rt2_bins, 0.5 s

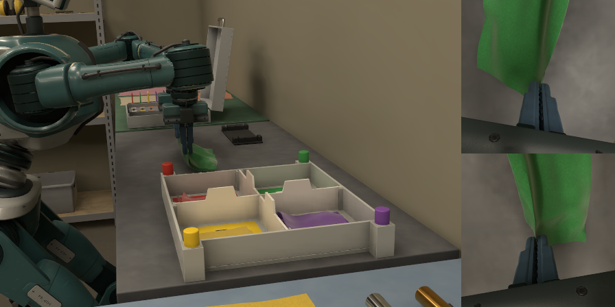R 368 8 55, 0 1 -100, 100 1 0, 2. L 366 196 56, 0 0 -100, -100 -1 0, 2. Base. Camera 232 -1376 401, 17 95 -25, 98 -19 -4

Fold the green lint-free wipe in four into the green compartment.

0 104 128 103 128 128 128 246 104 128 103 128 128 128 254 128 128 128
